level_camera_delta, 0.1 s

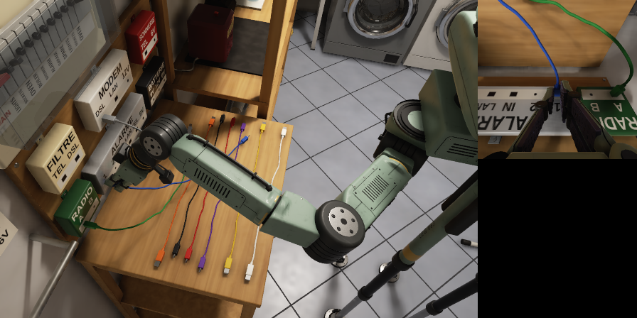R -249 713 469, -55 82 13, -22 0 -98, 11. Base. Camera 873, 5 79 61, 100 -6 0

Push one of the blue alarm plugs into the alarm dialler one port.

R492502501500500501489 B500500500
